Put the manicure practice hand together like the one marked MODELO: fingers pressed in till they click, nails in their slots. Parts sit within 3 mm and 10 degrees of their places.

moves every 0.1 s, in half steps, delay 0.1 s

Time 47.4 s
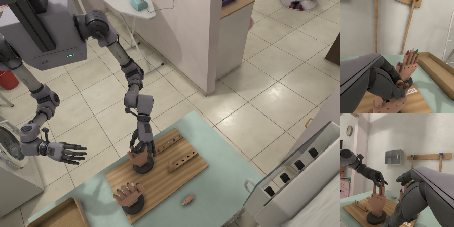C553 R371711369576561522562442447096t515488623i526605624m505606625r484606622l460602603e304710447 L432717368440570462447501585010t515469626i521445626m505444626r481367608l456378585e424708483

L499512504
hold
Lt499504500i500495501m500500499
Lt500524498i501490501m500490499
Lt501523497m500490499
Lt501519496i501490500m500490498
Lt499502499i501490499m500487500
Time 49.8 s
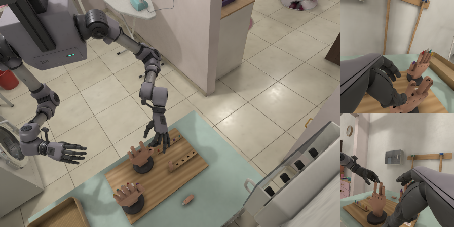C553 R371711369576561522562442447096t515488623i526605624m505606625r484606622l460602603e304710447 L452718379439569462447500585039t515480625i523426625m505426625r481367608l456378585e451693499

L572554463499498502500
L565554448499498502500
L559552441497498501500
L556552442499498502500
L541552454500498500500
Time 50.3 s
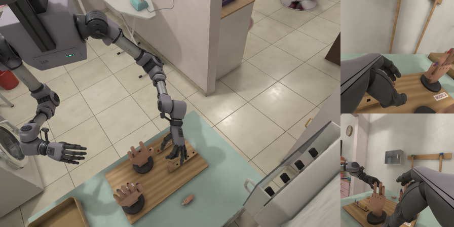C553 R371711369576561522562442447096t515488623i526605624m505606625r484606622l460602603e304710448 L470733367438567460446500584039t515480625i523426625m505426625r481367608l456378585e453694485

L524552466500498500500
L505548482
L497538492
L495522496
hold
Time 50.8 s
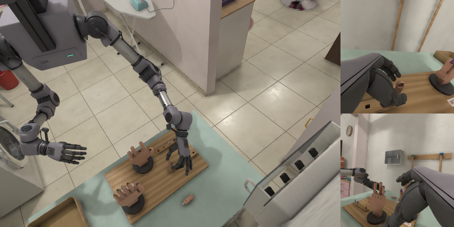C553 R371711369576561522562442447096t515488623i526605624m505606625r484606622l460602603e304710448 L473744361438567459445500584039t515480625i523426625m505426625r481367608l456378585e449696470

hold
hold
Li499508500m500508500
Lt500485500i499509501m500510502
Lt500480500i499509501m500510502
Li499510500m500512499
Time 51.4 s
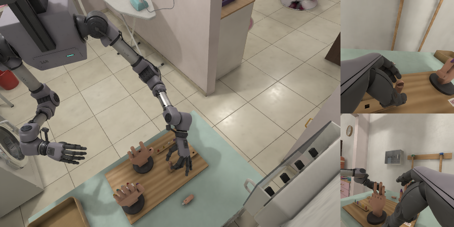C553 R371711369576561522562442447096t515488623i526605624m505606625r484606622l460602603e304710447 L473745361438567459445500583030t515477625i522432626m505432626r481367608l456378585e449697470

Li499510499m500510498
Lt501490497i499510499m500515496
Lt502484495i499510499m500515496
Li499510499m500515495
Lt502479494i499513497
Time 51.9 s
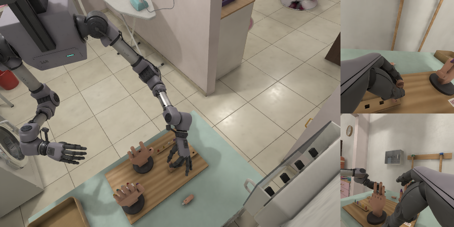C553 R371711369576561522562442447096t515488623i526605624m505606625r484606622l460602603e304710447 L473745361438567459445500583013t514469626i521441627m505441628r481367608l456378585e449697470

L499502502t502476492i499511496
Lt503472491
hold
L500498500
L498480499
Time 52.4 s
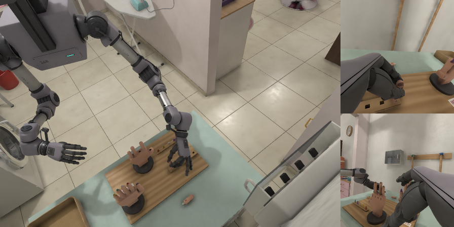C553 R371711369576561522562442447096t515488623i526605624m505606625r484606622l460602603e304710447 L474745361438567459445500583012t514469626i521443627m505441628r481367608l456378585e449697470

L493456502
L474434505
L454422508501500498500
L438420511
L429420514501500498500
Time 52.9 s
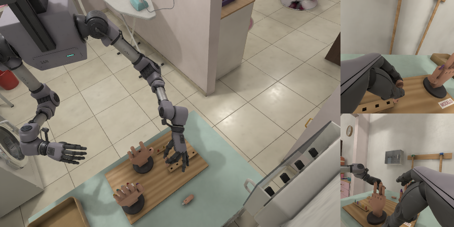C553 R371711369576561522562442447096t515488623i526605624m505606625r484606622l460602603e304710447 L468732362439568459445500583012t514468626i521442627m505441628r481367608l456378585e449697477

L422426515501502498500
L417430516503502499500
L415434515
L423446516500502500500
L442474519501502498500
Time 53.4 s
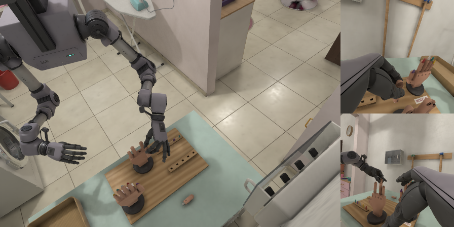C553 R371711369576561522562442447096t515488623i526605624m505606625r484606622l460602603e304710447 L447712366440570460445500583012t514468626i521442627m505441628r481367608l456378585e442701483

L460500521
L479510516
hold
hold
hold
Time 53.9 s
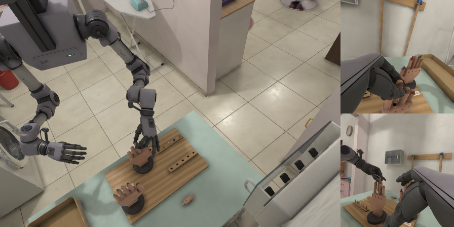C553 R371711369576561522562442447096t515488623i526605624m505606625r484606622l460602603e304710447 L438710370441570461445500584012t514468626i521442627m505441628r481367608l456378585e434705485

L495502507500502496500
L489504513500502489500
hold
L497504503
L502508501501500498500
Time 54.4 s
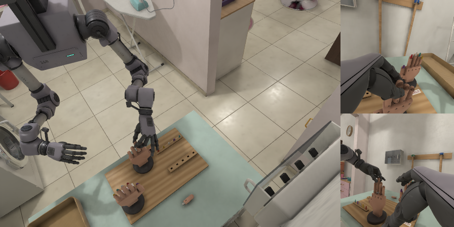C553 R371711369576561522562442447096t515488623i526605624m505606625r484606622l460602603e304710447 L437710372444573461446503584012t514468626i521442627m505441628r481367608l456378585e432705486

L502514501
L498512499
hold
hold
L499498504
